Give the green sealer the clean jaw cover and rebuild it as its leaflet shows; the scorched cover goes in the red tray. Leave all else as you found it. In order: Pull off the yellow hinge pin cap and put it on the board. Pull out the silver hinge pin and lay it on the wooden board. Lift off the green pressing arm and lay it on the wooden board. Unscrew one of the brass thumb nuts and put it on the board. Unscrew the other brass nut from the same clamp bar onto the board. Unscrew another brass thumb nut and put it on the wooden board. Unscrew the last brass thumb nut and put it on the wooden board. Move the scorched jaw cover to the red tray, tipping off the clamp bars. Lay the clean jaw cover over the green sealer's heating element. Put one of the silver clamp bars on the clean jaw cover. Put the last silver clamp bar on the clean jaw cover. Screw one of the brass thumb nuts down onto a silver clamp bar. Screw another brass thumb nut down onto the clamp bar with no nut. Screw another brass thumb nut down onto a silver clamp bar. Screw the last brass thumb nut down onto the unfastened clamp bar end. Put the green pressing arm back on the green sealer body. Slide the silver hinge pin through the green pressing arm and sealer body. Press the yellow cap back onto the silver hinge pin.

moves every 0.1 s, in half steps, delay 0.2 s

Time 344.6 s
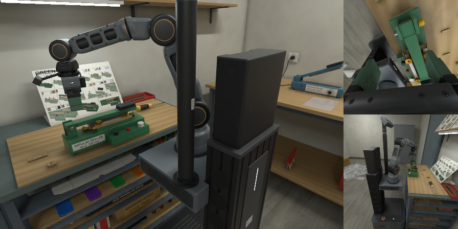C522 R412562436500600500455500589088e494500442

hold
R500502500499500498500
hold
hold
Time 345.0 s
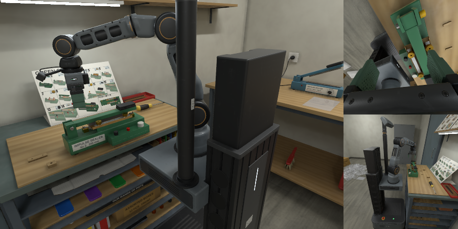C522 R414560435499600500457500590094e498498442

hold
hold
hold
hold
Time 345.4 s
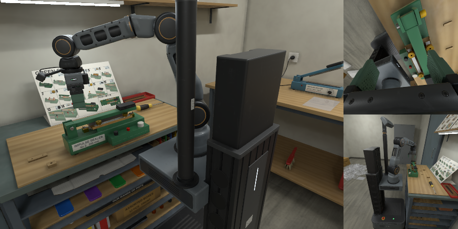C522 R414560435500600500457500591094e498498442

hold
hold
hold
hold
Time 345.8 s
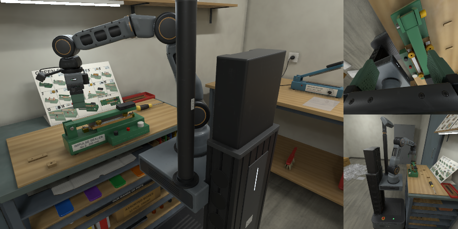C522 R414560435500600500457500591094e498498442

done
